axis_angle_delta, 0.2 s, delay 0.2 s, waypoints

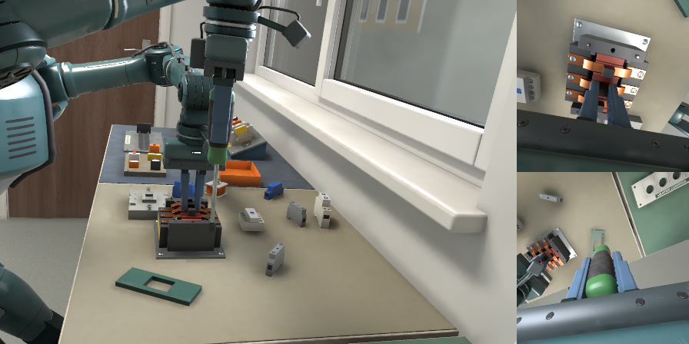R 437 -261 271, 0 1 -100, -14 -99 -1, 29. L 417 -39 77, 0 0 -100, -100 -8 0, 13. Base. Camera 377 -850 402, 19 94 -29, 98 -16 12

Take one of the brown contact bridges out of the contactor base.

right position: 0.0 0.0 0.0; gripper: 0.0
left position: 0.0 0.0 1.0; rotation: -0.81 -0.57 0.08 0.1; gripper: 0.9
base: 0.0 0.0 0.0
